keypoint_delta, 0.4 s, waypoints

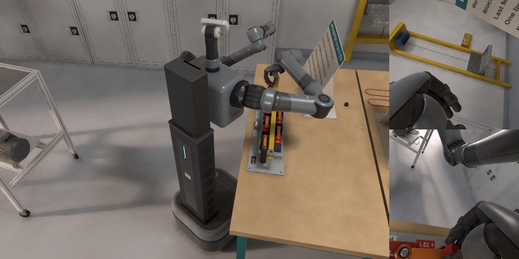R 351 1102 1530, 0 100 1, -73 0 68, 13, tips 16 28 123, 24 57 125, 6 58 124, -14 42 57. L 365 949 1798, 5 70 72, -81 45 -38, 20, tips 17 -28 123, 25 -65 124, 6 -65 124, -13 -40 66. Base. Camera 1229, -5 68 73, 100 7 0

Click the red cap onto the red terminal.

R501503500505500492493500503t500496500i501506500m500506500r500500501 L501500501504499501496503497i500500500r500500500 B500500500
